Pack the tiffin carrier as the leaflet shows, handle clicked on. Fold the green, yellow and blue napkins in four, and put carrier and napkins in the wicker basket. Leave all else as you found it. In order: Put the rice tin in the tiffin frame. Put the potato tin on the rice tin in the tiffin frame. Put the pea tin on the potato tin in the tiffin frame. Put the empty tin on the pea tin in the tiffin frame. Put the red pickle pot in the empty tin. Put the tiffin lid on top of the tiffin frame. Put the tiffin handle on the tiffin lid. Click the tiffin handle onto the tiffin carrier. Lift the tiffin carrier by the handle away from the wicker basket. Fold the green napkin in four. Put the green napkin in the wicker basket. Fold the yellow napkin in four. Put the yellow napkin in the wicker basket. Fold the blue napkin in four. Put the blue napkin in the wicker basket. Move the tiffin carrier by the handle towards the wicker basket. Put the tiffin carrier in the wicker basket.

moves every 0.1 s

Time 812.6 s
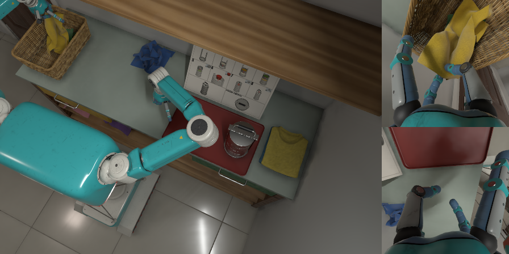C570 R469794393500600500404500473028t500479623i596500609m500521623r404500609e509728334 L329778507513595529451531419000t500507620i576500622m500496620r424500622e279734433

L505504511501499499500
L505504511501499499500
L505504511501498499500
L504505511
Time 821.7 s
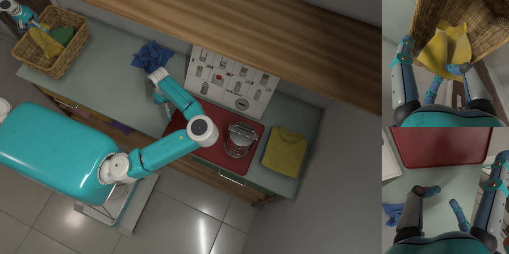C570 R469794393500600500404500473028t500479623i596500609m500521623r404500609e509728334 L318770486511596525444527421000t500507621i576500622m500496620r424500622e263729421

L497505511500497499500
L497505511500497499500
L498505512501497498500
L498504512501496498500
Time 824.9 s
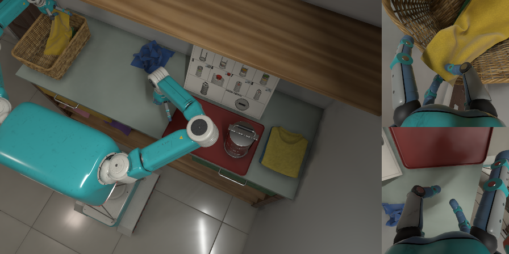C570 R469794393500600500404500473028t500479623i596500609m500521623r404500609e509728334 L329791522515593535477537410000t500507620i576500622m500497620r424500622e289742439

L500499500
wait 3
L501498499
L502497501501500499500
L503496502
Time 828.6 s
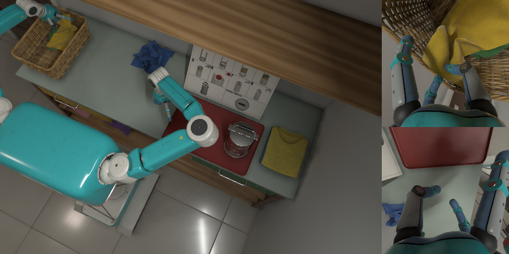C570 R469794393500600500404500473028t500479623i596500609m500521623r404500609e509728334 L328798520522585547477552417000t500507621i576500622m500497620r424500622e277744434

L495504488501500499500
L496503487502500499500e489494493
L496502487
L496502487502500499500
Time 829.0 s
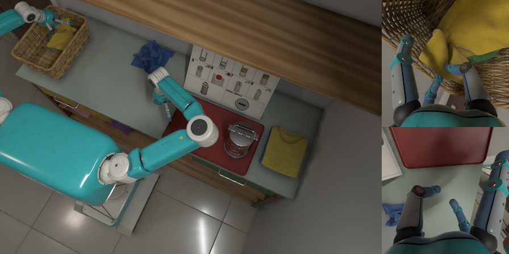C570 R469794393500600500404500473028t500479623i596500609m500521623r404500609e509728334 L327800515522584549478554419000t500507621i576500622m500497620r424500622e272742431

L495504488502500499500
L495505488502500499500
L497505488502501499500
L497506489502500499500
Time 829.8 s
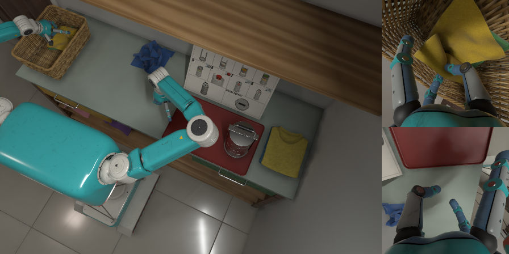C570 R469794393500600500404500473028t500479623i596500609m500521623r404500609e509728333 L323807506525580555480560422000t500507621i576500622m500497620r424500622e264742425

L497509491502500499500
L498509492502500499500
L498510493
L498510494501500499500
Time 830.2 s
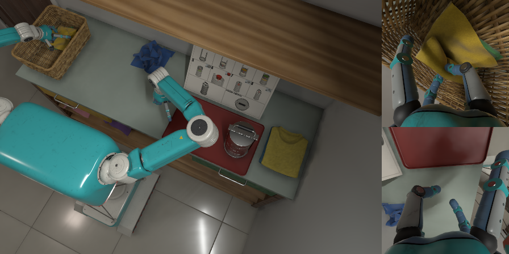C570 R469794393500600500404500473028t500479623i596500609m500521623r404500609e509728333 L323811503526578557480562424000t500507621i576500622m500497620r424500622e262744424

L498509494501500499500
L499507495502500499500
L499505497
L500503498
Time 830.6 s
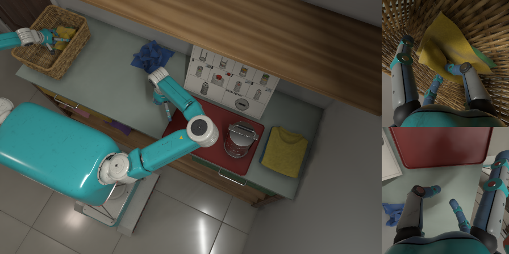C570 R469794393500600500404500473028t500479623i596500609m500521623r404500609e509728333 L322815501527577558481564425000t500507621i576500622m500497620r424500622e261745423

L500501499
hold
hold
hold
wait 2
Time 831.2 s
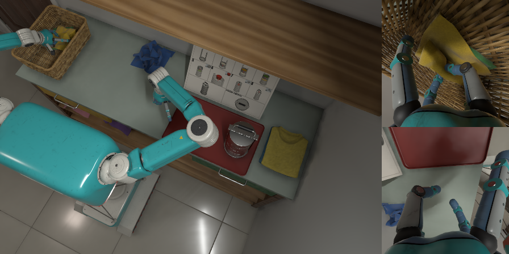C570 R469794393500600500404500473028t500479623i596500609m500521623r404500609e509728333 L322816501527577558481564425000t500507621i576500622m500497620r424500622e261745423

hold
hold
hold
hold
hold
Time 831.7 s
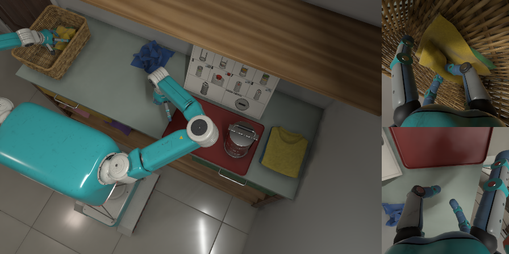C570 R469794393500600500404500473028t500479623i596500609m500521623r404500609e509728333 L322816501527577558481564425000t500507621i576500622m500497620r424500622e261745423

hold
hold
L500499498501500500500
L499499498502500500500
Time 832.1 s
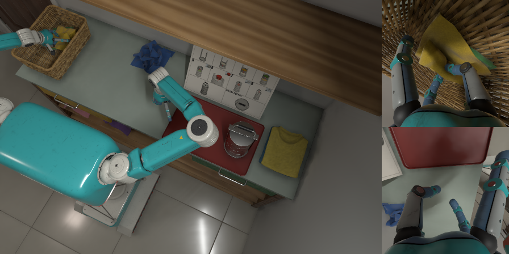C570 R469794393500600500404500473028t500479623i596500609m500521623r404500609e509728333 L322816501527576559481564426000t500507621i576500622m500497620r424500622e261745423

L499499497502500499500
L499499497503500498500
L499499496504500498500
L498499496504500498500
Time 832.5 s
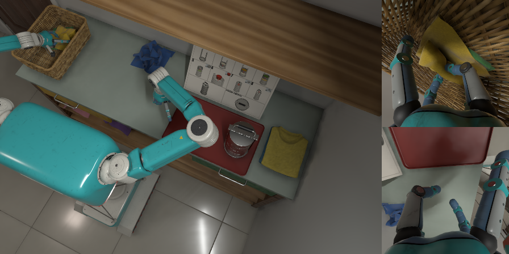C570 R469794393500600500404500473028t500479623i596500609m500521623r404500609e509728333 L322816500528573562482568428000t500507621i576500622m500497620r424500622e259746422

L498500496504500498500
L498500496504500498500
L499500496505500498500
L499501496505500498500
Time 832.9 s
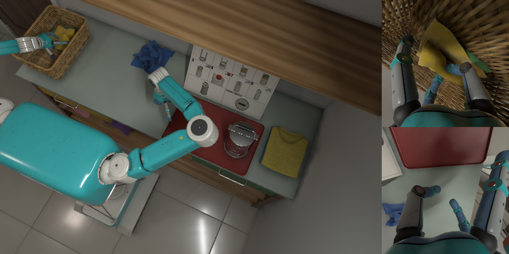C570 R469794393500600500404500473028t500479623i596500609m500521623r404500609e509728333 L321817499530568566484572433000t500507621i576500622m500497620r424500622e257747420

L499503496504500498500
L499504497504500498500
L499504497504500499500
L500504497503500499500
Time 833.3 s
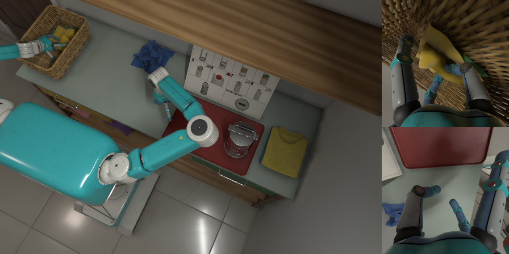C570 R469794393500600500404500473028t500479623i596500609m500521623r404500609e509728333 L321818497532563570486577437000t500507621i576500622m500497620r424500622e255750418

L500503498502500499500
L500502499
L500500499501500499500
hold
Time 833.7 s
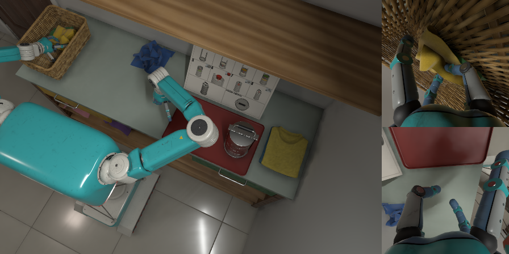C570 R469794393500600500404500473028t500479623i596500609m500521623r404500609e509728333 L321820497533562572487578439000t500507621i576500622m500497620r424500622e255751418

hold
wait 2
Lt500493495m500513491
Lt500511503m500491503
hold
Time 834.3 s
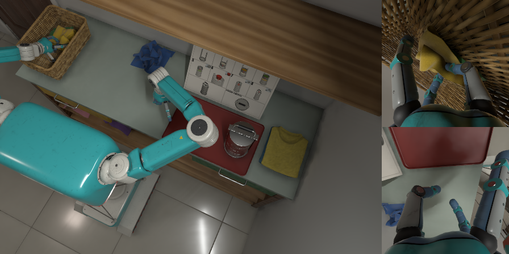C570 R469794393500600500404500473028t500479623i596500609m500521623r404500609e509728333 L321820497533561572487578439002t500511621i576500622m500495620r424500622e255752418

hold
Lm500490502
hold
hold
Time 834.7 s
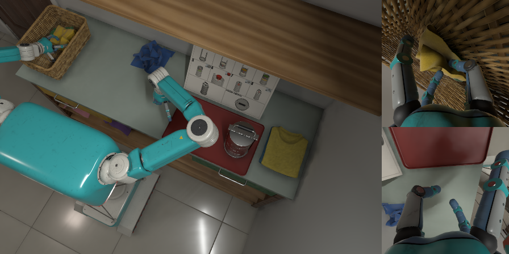C570 R469794393500600500404500473028t500479623i596500609m500521623r404500609e509728333 L321820497533561572487578439020t500518623i576500622m500485623r424500622e255752418

hold
hold
hold
L499499498499500501500
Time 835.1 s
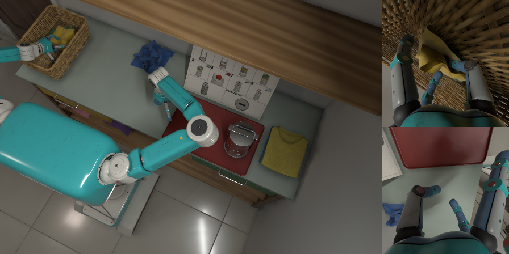C570 R469794393500600500404500473028t500479623i596500609m500521623r404500609e509728333 L321820497533561572487578439021t500518623i576500622m500483623r424500622e255752418

L499499496498500501500
L498499494496500502500
L497499492495500502500
L497498492495500502500
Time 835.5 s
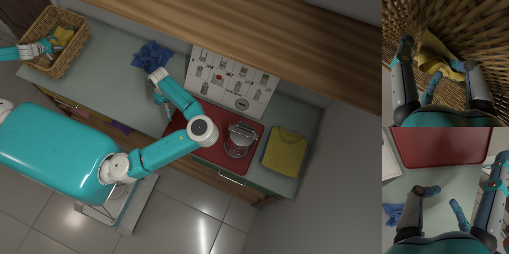C570 R469794393500600500404500473028t500479623i596500609m500521623r404500609e509728333 L320820494531567568485574434021t500518623i576500622m500483623r424500622e255749418

L497498491494500503500
L498498491494500503500
L498498491494500503500
L497497492494500503500
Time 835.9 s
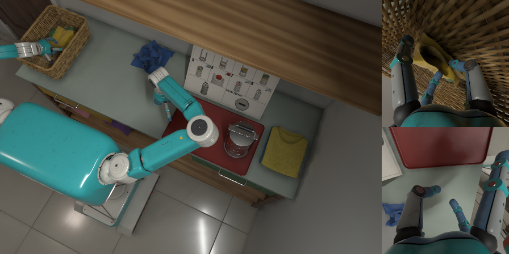C570 R469794393500600500404500473028t500479623i596500609m500521623r404500609e509728333 L319820491528574562482567428021t500518623i576500622m500483623r424500622e255746417

L497494493494500502500
L498491494494500502500
L498488495494500502500
L499485496495501502500
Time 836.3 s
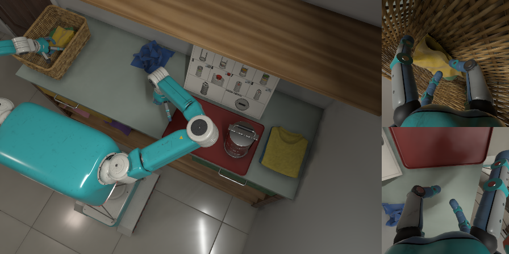C570 R469794393500600500404500473028t500479623i596500609m500521623r404500609e509728333 L318816488525580555480560422021t500518623i576500622m500483623r424500622e255743417

L499483497495500503500
L500482499495500503500e503490501
L500483500495500502500
L500484500494499502500
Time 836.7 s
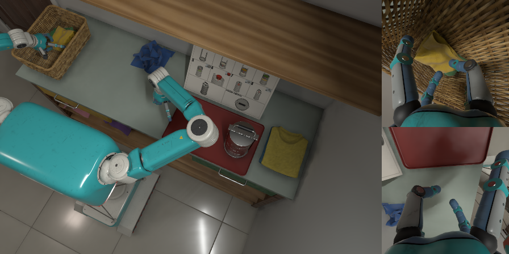C570 R469794393500600500404500473028t500479623i596500609m500521623r404500609e509728334 L318810488522585549478553418021t500518623i576500622m500483623r424500622e256739416

L500484500494499502500
L501483501494500502500
L501483501494500503500
L501483501494499503500
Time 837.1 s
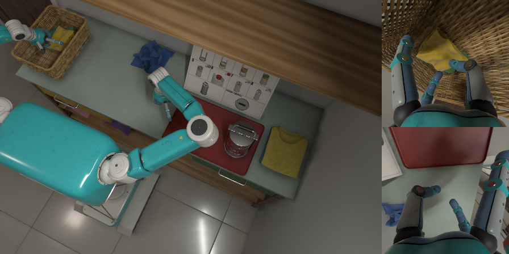C570 R469794393500600500404500473028t500479623i596500609m500521623r404500609e509728334 L318803488519590541476544413021t500518623i576500622m500483623r424500622e257737418

L501483500493499503500
L501483500493499502500
L501483501494499502500
L501484501494499503500
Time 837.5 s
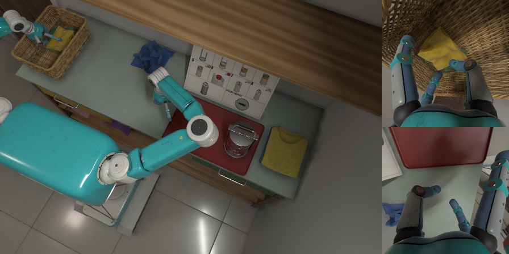C570 R469794393500600500404500473028t500479623i596500609m500521623r404500609e509728334 L319796488515594532476535409021t500518623i576500622m500483623r424500622e260736420

L501484501494500503500
L501486501495500502500
L500488501496499502500
L500491500497499501500
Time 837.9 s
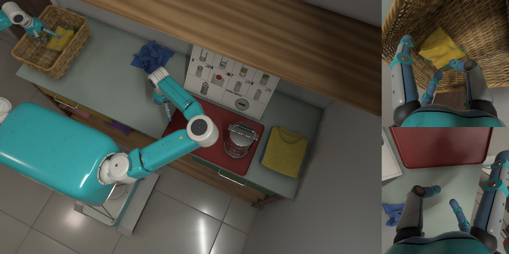C570 R469794393500600500404500473028t500479623i596500609m500521623r404500609e509728334 L319791488511596525476527407021t500518623i576500622m500483623r424500622e263735422

L501493499498500501500
L500495500
hold
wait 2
R500498499 L500498499
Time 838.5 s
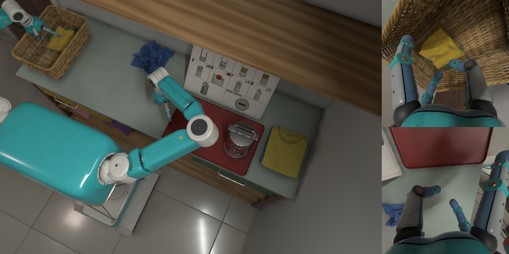C570 R469794393500600500404500473028t500479623i596500609m500521623r404500609e509728334 L319790489511597524475526406021t500518623i576500622m500483623r424500622e264735423

Re500503499 Le500501499
R499497499e500506499 Le500505499
Re500509499 L499498499e500509499
Re500510498 Le500512499
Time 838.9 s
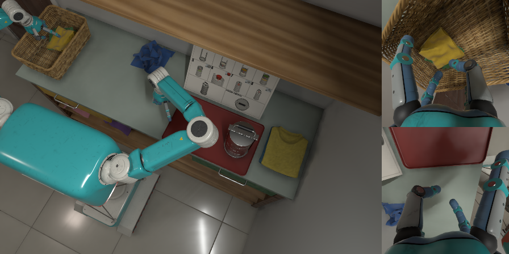C570 R469794393500600500404500473028t500479623i596500609m500521623r404500609e509730333 L319790489511597524475526407021t500518623i576500622m500483623r424500622e264736423

Re500511498 Le500514500
R500498500e500511499 Le501514500
R500499500e499511499 Le501512500
Re500510499 L500499499e501511501
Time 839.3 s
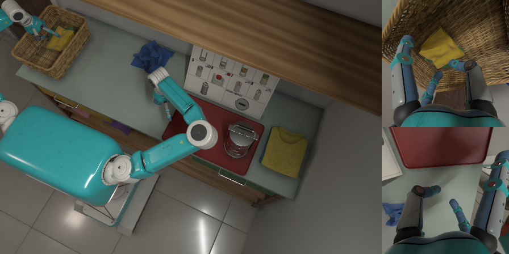C570 R469794393500600500404500473028t500479623i596500609m500521623r404500609e509735332 L319790488511597524475526407021t500518623i576500622m500483623r424500622e264742423

R500499499e500507500 Le501508501
L499499500
hold
hold
